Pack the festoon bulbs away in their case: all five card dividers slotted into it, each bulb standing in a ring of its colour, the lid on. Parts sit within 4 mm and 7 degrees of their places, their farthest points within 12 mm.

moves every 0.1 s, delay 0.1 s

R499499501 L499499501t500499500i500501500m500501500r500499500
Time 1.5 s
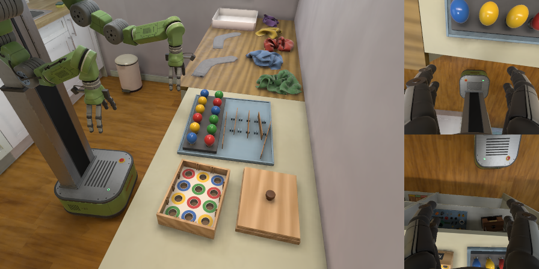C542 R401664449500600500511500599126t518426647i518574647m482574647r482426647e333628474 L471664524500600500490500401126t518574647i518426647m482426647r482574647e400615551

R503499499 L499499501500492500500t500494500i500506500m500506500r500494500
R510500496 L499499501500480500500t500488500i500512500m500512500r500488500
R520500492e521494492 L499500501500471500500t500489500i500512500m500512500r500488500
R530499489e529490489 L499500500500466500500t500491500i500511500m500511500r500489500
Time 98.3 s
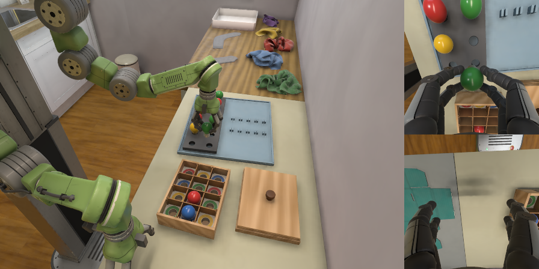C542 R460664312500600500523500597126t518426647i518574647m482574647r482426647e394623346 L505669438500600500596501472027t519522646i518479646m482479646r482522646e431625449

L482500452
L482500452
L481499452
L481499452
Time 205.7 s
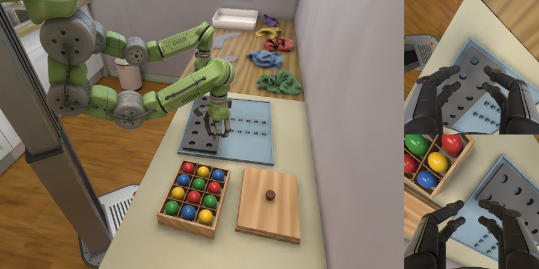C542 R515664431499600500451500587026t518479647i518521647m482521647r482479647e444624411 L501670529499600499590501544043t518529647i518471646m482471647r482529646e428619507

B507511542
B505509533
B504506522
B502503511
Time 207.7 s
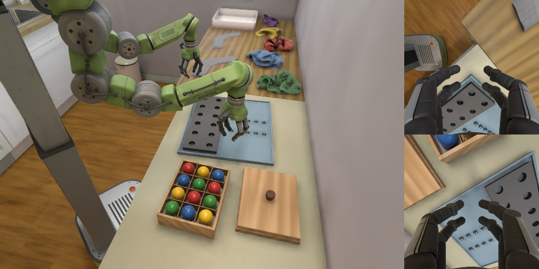C542 R531668427499600501421499561026t518479647i518521647m482521647r482479647e457622421 L486670553499600499582501557043t518529647i518471646m482471647r482529646e417619521

R523504453499489499500
R524504453499489499500
R525504453500489499500
R524504454500489499500
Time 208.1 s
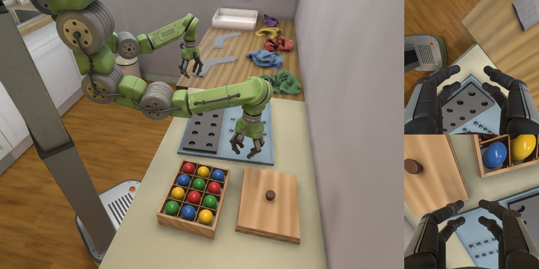C542 R542670407499600501412499547026t518479647i518521647m482521647r482479647e467619414 L486670553499600499582501557043t518529647i518471646m482471647r482529646e417619521

R524504454499489499500
R523504455499490499500
R521504459499491499500
R517504466499493499500
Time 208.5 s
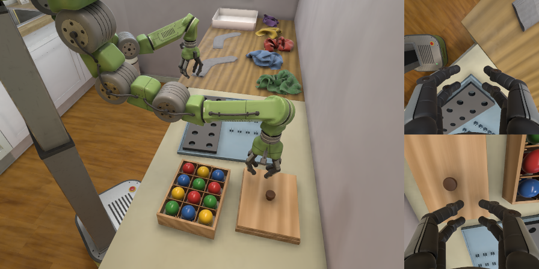C542 R554673387499600501405498532026t518479647i518521647m482521647r482479647e479613405 L486670553499600499582501557043t518529647i518471646m482471647r482529646e417619521

R512505476499494499500
R507506486499495499500
R503504494500497499500
hold
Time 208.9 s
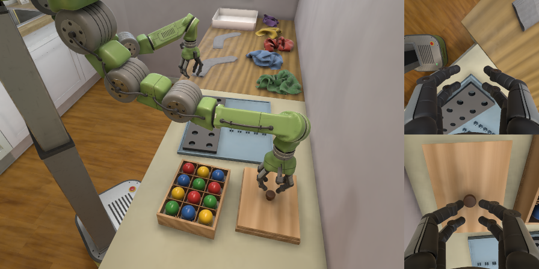C542 R560676375499600501403499522026t518479647i518521647m482521647r482479647e487608399 L486670553499600499582501557043t518529647i518471646m482471647r482529646e417619521

hold
hold
hold
hold
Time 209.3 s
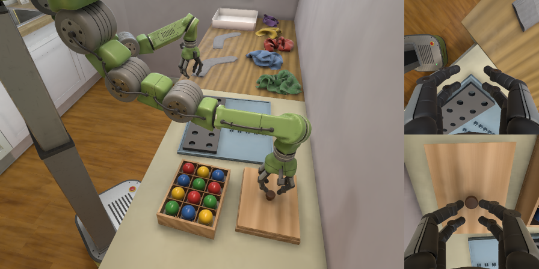C542 R560676375499600501402499522026t518479647i518521647m482521647r482479647e487608398 L486670553499600499582501557043t518529647i518471646m482471647r482529646e417619521

R498504500t500502499i500497499m500497499r500503499
R498509499t500506498i500492497m500492497r500508497
R498513498t500502499i500498499m500498499r500502499
R497515498t500504499i500495499m500495499r500505499
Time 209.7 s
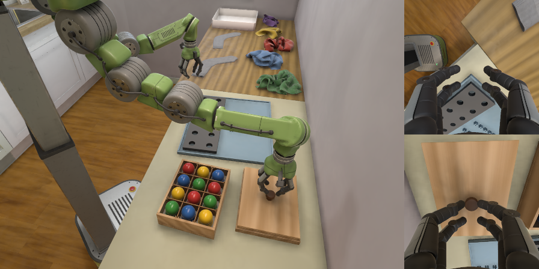C542 R560679374499600501402499522018t518482646i518517645m482517645r482483645e487609398 L486670553499600499582501557043t518529647i518471646m482471647r482529646e417619521

R497515499t500499501i500502502m500502502r500498502
R498513500t500501500i500498500m500498500r500502500
R498511500t500498501i500503501m500503501r500497501
R498509501t500501501i500499501m500499501r500501501
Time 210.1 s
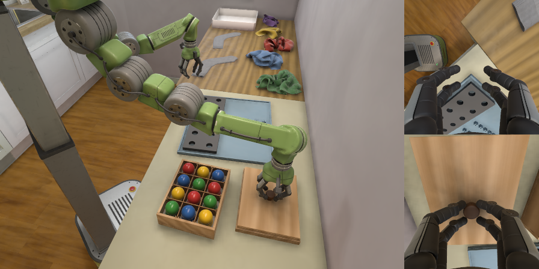C542 R560686374499600501402499522017t518483646i518516646m482516646r482484646e488610398 L486670553499600499582501557043t518529647i518471646m482471647r482529646e417619521

R499505500t500498501i500497501m500497501r500503501
R499502500
R498500500i500494500m500494500r500505500
Ri500494500m500494500r500506500
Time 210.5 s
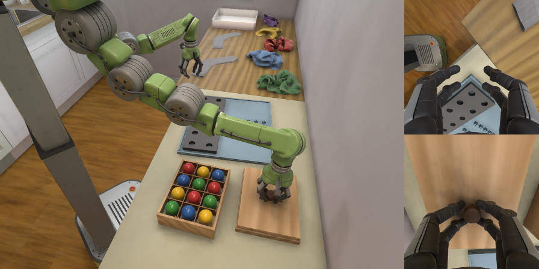C542 R560688374499600501402499522017t518481647i518514647m482514647r482486647e488610397 L486670553499600499582501557043t518529647i518471646m482471647r482529646e417619521

Ri500494500m500494500
Ri500494500m500494500r500506500
Ri500499499m500494500r500506500
Rt500504499i500494497m500496498r500504498
